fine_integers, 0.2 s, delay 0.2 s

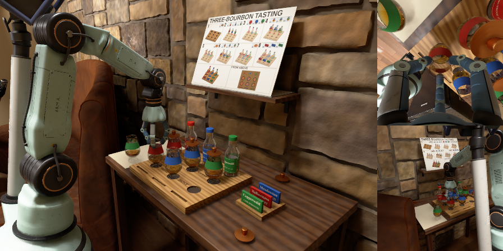R 351 62 126, -1 0 -100, 35 -94 -1, 42, tips 0 -28 147, 25 14 146, -26 15 146. Base. Camera -148 -772 486, 60 75 -29, 78 -63 -1
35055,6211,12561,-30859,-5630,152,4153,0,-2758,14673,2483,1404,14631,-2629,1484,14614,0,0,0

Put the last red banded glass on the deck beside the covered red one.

35056,6216,12538,-30863,-5630,155,5171,0,-3585,14695,3116,1766,14667,-3257,1852,14645,-1,-2,0
